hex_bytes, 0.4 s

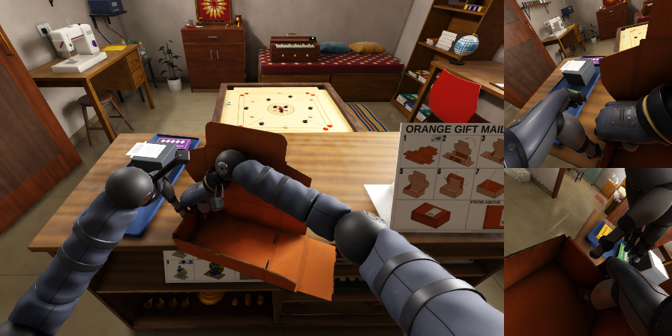R -156 540 412, 0 100 0, -100 0 5, 1, tips 22 41 122, 20 59 125, 4 56 124, -13 52 120, -27 55 109. L -205 454 417, 26 94 22, 57 3 -82, 96, tips 13 9 124, 21 -106 124, 4 -106 125, -13 -106 122, -28 -103 103. Base. Head 0 40. Camera 555, 0 64 77, 100 0 0

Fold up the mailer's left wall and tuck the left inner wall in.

800800800800800800FFF8008008008008008008008008008008008008008008007AD78B81675D90B96800080C8077FF8007FE8048007FB8008007F27FC8027FF7FA800800800800800
